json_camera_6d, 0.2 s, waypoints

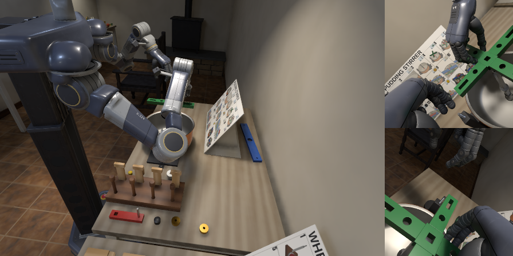R -70 -119 929, -13 81 58, 6 -57 82, 21, tips 14 29 124, 20 66 125, 2 65 124, -10 43 56, -22 42 51. L -159 -261 1019, -7 82 57, -93 -26 26, 44, tips 15 -17 124, 24 -76 126, 6 -76 126, -10 -40 66, -21 -39 59. Base. Camera 696, 7 -82 -57
{"right": {"position": [-0.070, -0.119, 0.929], "rotation": [-0.989, -0.141, -0.031, 0.056, -0.574, 0.817], "gripper": 0.021, "thumb": [0.014, 0.029, 0.124], "index": [0.020, 0.066, 0.125], "middle": [0.002, 0.065, 0.124], "ring": [-0.010, 0.043, 0.056], "little": [-0.022, 0.042, 0.051]}, "left": {"position": [-0.159, -0.261, 1.019], "rotation": [-0.357, 0.515, -0.779, -0.932, -0.257, 0.257], "gripper": 0.044, "thumb": [0.015, -0.017, 0.124], "index": [0.024, -0.076, 0.126], "middle": [0.006, -0.076, 0.126], "ring": [-0.010, -0.040, 0.066], "little": [-0.021, -0.039, 0.059]}, "base": [0.000, 0.000, 0.000]}

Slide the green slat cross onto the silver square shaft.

{"right": {"position": [-0.078, -0.118, 0.940], "rotation": [-0.990, -0.135, -0.046, 0.042, -0.583, 0.811], "gripper": 0.006, "thumb": [0.017, 0.070, 0.103], "index": [0.020, 0.042, 0.116], "middle": [0.005, 0.043, 0.115], "ring": [-0.010, 0.043, 0.056], "little": [-0.022, 0.041, 0.051]}, "left": {"position": [-0.159, -0.261, 1.020], "rotation": [-0.357, 0.516, -0.779, -0.932, -0.257, 0.257], "gripper": 0.045, "thumb": [0.015, -0.017, 0.124], "index": [0.024, -0.076, 0.126], "middle": [0.006, -0.076, 0.126], "ring": [-0.010, -0.040, 0.066], "little": [-0.021, -0.039, 0.059]}, "base": [0.000, 0.000, 0.000]}
